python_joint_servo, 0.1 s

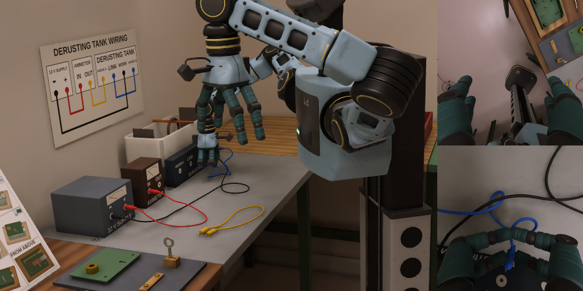R joints 31 108 -63 100 102 -58 -79, 305 -568 36, 0 0 -100, 32 95 0, 0, tips 19 -4 110, 19 8 110, -19 13 109, -19 -12 108. L joints 169 64 -134 99 -56 115 -35, 362 359 408, 0 0 -100, 43 -90 0, 112, tips 19 66 131, 19 -66 131, -19 -66 131, -19 66 131. Torso joints 684. Base. Camera 506 1359 664, -12 -96 -27, -99 14 -7
right.servo_j([0.537, 1.888, -1.092, 1.738, 1.785, -1.019, -1.377])
right.gripper.move(0.000)
right.move_thumb(0.019, -0.004, 0.110)
right.move_index(0.019, 0.008, 0.110)
right.move_middle(-0.019, 0.013, 0.109)
right.move_ring(-0.019, -0.012, 0.108)
left.servo_j([2.949, 1.112, -2.342, 1.726, -0.979, 2.011, -0.608])
left.gripper.move(0.112)
left.move_thumb(0.019, 0.066, 0.131)
left.move_index(0.019, -0.066, 0.131)
left.move_middle(-0.019, -0.066, 0.131)
left.move_ring(-0.019, 0.066, 0.131)
torso.move(0.684)
base.move(0.000, 0.000, 0.000)

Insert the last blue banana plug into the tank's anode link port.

right.servo_j([0.537, 1.877, -1.084, 1.720, 1.785, -1.029, -1.383])
right.gripper.move(0.001)
right.move_thumb(0.019, 0.002, 0.105)
right.move_index(0.019, -0.002, 0.104)
right.move_middle(-0.019, 0.007, 0.105)
right.move_ring(-0.019, -0.006, 0.105)
